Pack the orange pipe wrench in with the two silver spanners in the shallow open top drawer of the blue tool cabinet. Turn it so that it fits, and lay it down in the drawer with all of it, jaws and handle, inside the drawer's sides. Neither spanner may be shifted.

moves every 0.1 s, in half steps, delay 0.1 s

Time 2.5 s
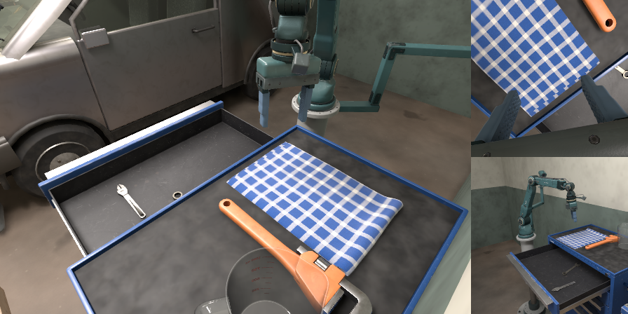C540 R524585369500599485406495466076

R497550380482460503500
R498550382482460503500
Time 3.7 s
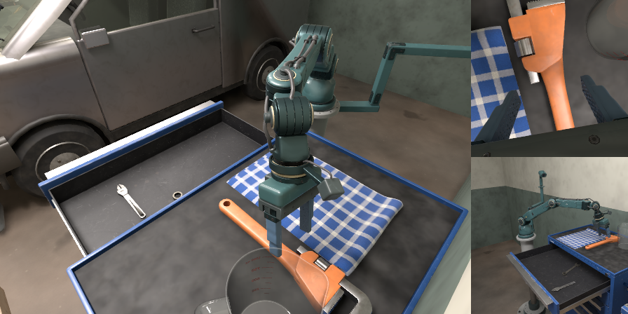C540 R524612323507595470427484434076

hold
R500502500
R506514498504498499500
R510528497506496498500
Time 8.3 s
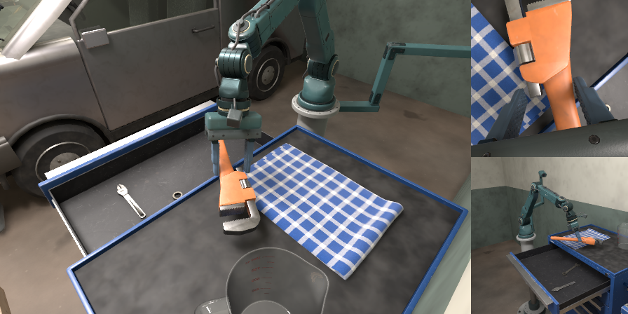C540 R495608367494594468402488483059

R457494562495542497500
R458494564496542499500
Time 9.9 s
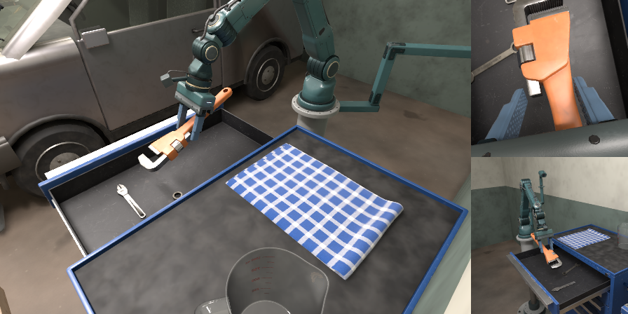C540 R463619414471593479434497575059

R481582530
R492592517
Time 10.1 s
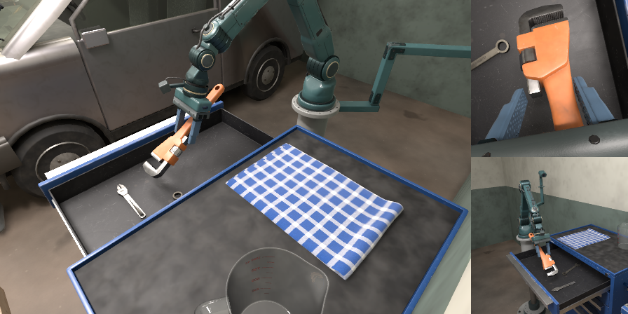C540 R460626418471593479434496575059

R496590507
R502576499
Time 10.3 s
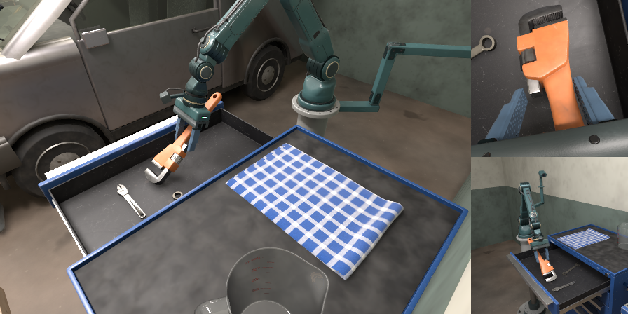C540 R459636419471593479434496575059

R500558500
R502542499
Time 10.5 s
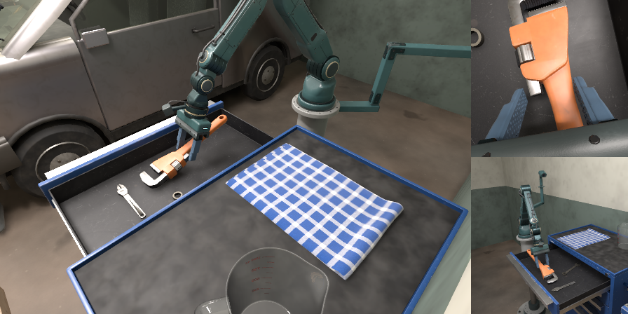C540 R459643419471593479434496575059

R502530501
R502514499
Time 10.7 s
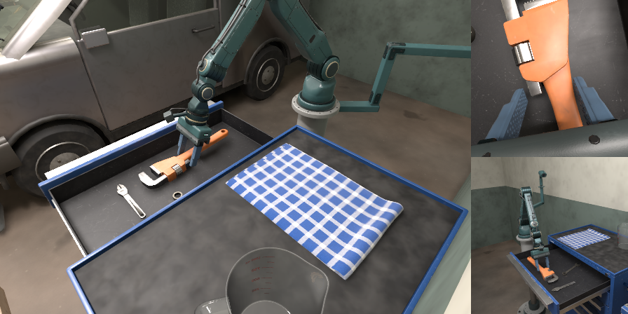C540 R459647419471593479434496575059

R502510501
hold
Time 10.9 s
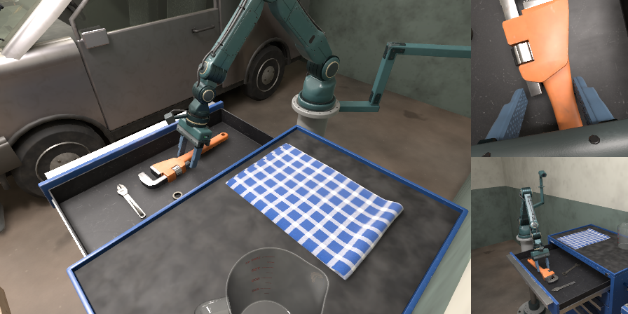C540 R459647419470593478434496575059

hold
R502514501501502498518
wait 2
R502514501504500499500
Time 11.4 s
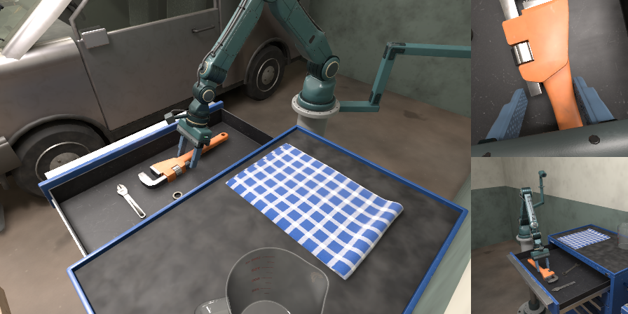C540 R459648419470593478434497575059

hold
hold
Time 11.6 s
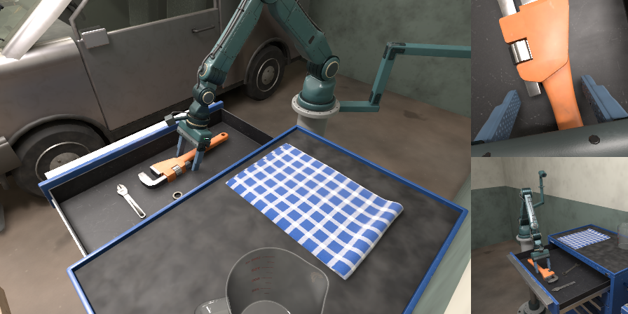C540 R459649419470593479435496575077

R501488502
R500468500
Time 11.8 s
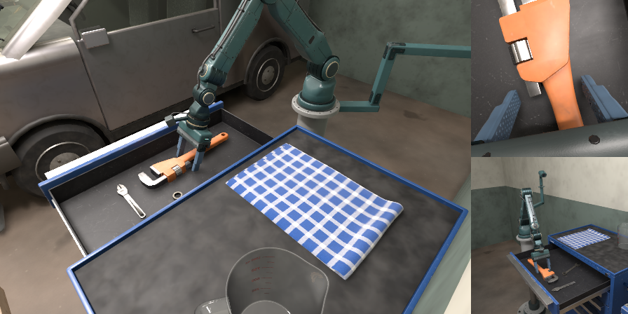C540 R459649419470593479434496575077

R500436500
R500406500
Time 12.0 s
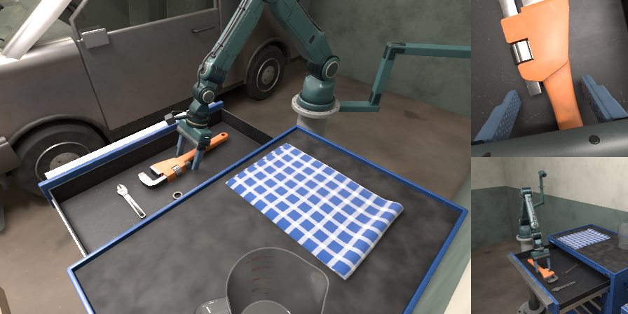C540 R459646419470593479434496575077

R500388500
R500382500
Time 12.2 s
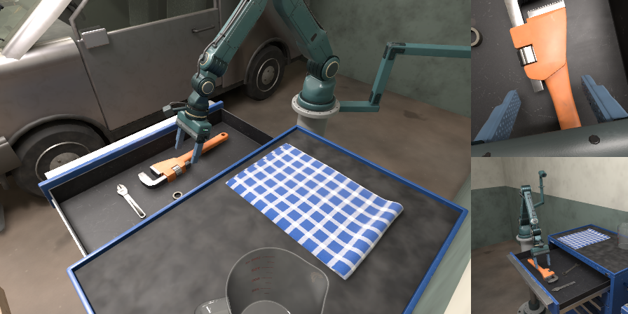C540 R459636419470593479434496575077

R500396500
R500418500
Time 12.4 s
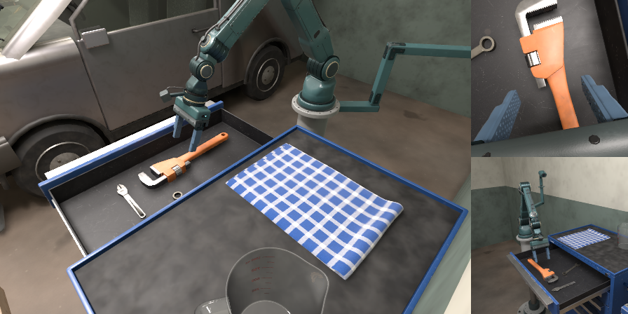C540 R459625419470593479434496575077

R500450500
R500478500
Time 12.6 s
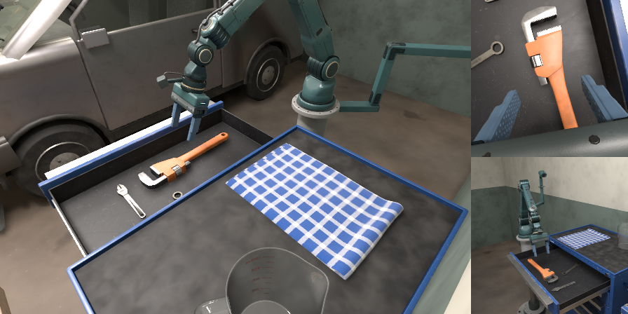C540 R459618419470593479434496575077

R500494500
hold
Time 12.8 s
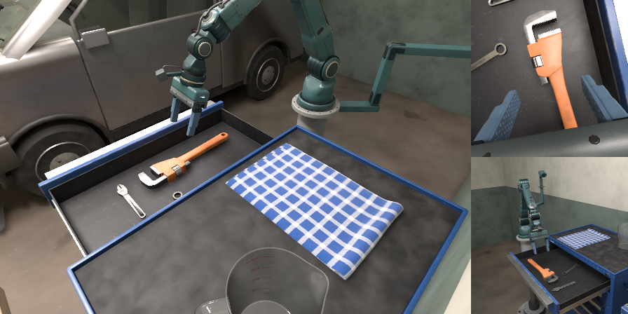C540 R460615419470593479434496575077

hold
hold
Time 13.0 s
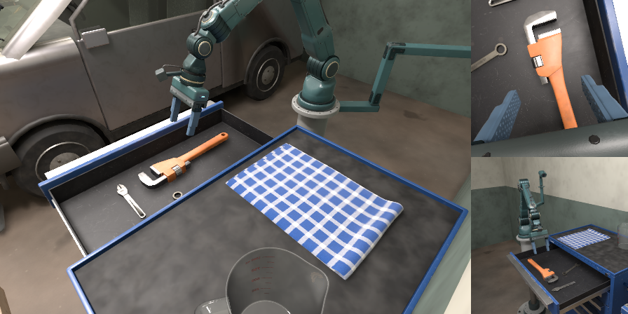C540 R459615419470593479434496575077

hold
hold
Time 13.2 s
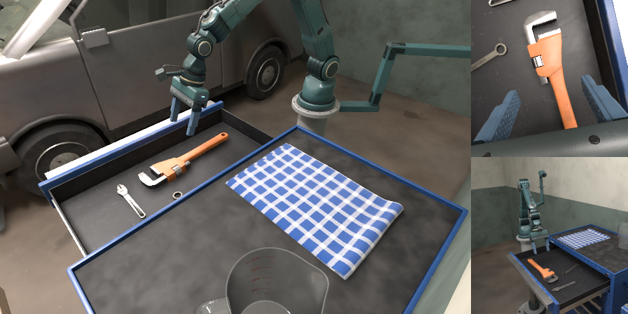C540 R459615419470593479434496575077

hold
hold
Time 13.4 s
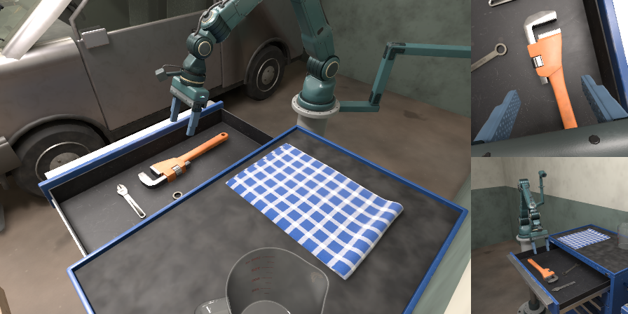C540 R459615419470593479434496575077

hold
hold
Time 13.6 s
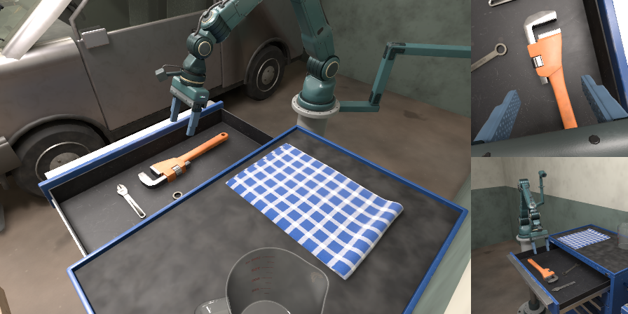C540 R459616419470593479434496575077

done
